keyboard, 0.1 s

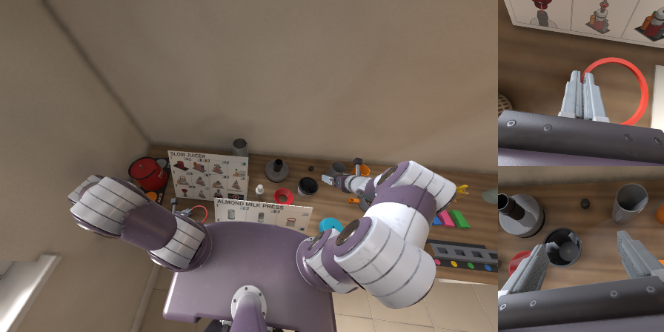R 407 688 383, -5 77 64, 100 0 7, 94. L -313 855 268, 7 82 56, 99 1 -15, 5. Base. Camera 942, 0 84 54, 100 0 0

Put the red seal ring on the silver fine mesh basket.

L> d5 r20 w10 e1 x5
